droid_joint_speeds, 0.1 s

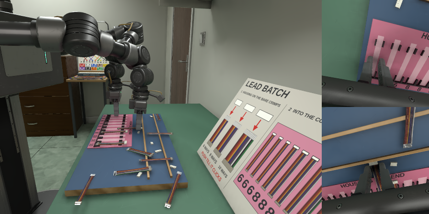R joints 94 -21 -116 52 -73 24 -33, 530 84 35, -8 -3 -100, 31 -95 0, 19. L joints 104 28 -122 134 -63 -8 28, 377 212 39, 0 0 -100, 30 -95 0, 13. Torso joints 642. Camera 749 -638 339, -16 95 -28, 98 18 2

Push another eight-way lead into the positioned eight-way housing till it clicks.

[0.02, 0.37, 0.36, 0.95, 0.04, -0.63, 0.53, 0.83, 0.11, 0.19, -0.01, 0.15, -0.05, 0.04, -0.05, 0.88, 0.001]
